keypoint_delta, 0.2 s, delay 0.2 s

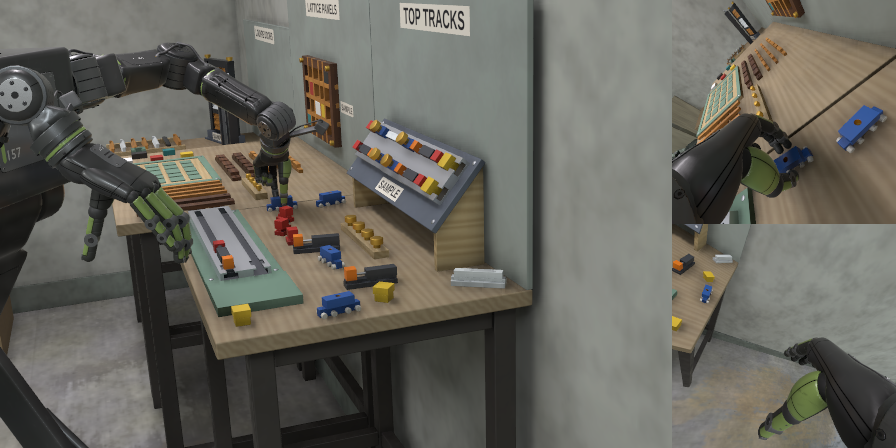R -262 310 1004, 0 100 1, 100 0 -6, 96, tips 15 -12 123, 21 106 124, 4 106 125, -13 107 122, -28 104 102. L -153 487 1918, 0 100 2, 23 2 -97, 32, tips 15 -23 124, 24 -70 125, 6 -70 125, -10 -40 66, -21 -39 60. Base. Camera 516, -2 28 96, 100 6 0

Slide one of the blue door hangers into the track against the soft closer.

R500500500501500500501500500 L500500500498499512503500488t500493500i500506500m500507500r500500500l500500500 B500500500
